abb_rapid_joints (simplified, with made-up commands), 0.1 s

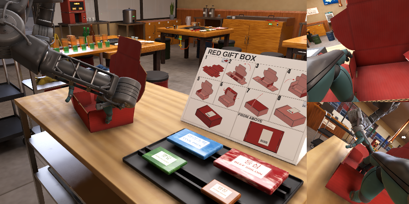R joints -28 42 7 87 99 -95 -124, 200 -369 872, -10 39 -92, -24 88 40, 50, tips 15 20 124, 24 86 126, 7 85 125, -10 44 59. L joints -16 -2 -82 86 -67 -85 125, 140 -159 879, 31 -30 -90, -86 -49 -13, 96, tips 15 36 106, 21 -131 106, 4 -130 108, -13 -130 105. Torso joints 531. Base. Camera 156 -1242 1262, 23 90 -37, 97 -25 -1
T_ROB_R: MoveAbsJ [-27.7,42.2,6.6,86.9,99.4,-95.3,-123.5], v10, fine, tool0;
T_ROB_R: g_MoveTo 49.7;
T_ROB_R: Set_thumb [14.8,20.5,124.2];
T_ROB_R: Set_index [23.6,85.6,125.6];
T_ROB_R: Set_middle [6.5,84.7,124.7];
T_ROB_R: Set_ring [-10.3,43.8,58.9];
T_ROB_L: MoveAbsJ [-16.5,-1.7,-82.3,85.8,-66.7,-85.2,124.5], v10, fine, tool0;
T_ROB_L: g_MoveTo 96.0;
T_ROB_L: Set_thumb [15.1,36.1,106.3];
T_ROB_L: Set_index [21.4,-131.2,105.6];
T_ROB_L: Set_middle [3.9,-130.1,108.4];
T_ROB_L: Set_ring [-12.6,-130.3,104.5];
Set_torso [531.1];
Set_base [0.0,0.0,0.0];

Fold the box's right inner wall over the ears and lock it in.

T_ROB_R: MoveAbsJ [-27.2,42.0,5.7,86.1,98.9,-95.2,-123.2], v40, fine, tool0;
T_ROB_R: g_MoveTo 50.7;
T_ROB_R: Set_thumb [15.0,20.4,124.2];
T_ROB_R: Set_index [23.6,85.5,125.6];
T_ROB_R: Set_middle [6.5,85.5,124.7];
T_ROB_R: Set_ring [-10.2,43.1,60.3];
T_ROB_L: MoveAbsJ [-15.1,-1.5,-84.1,85.2,-65.1,-86.6,125.7], v80, fine, tool0;
T_ROB_L: Set_thumb [14.6,36.4,105.8];
T_ROB_L: Set_index [21.1,-129.6,107.0];
T_ROB_L: Set_middle [3.9,-130.3,108.3];
T_ROB_L: Set_ring [-12.8,-129.6,105.1];
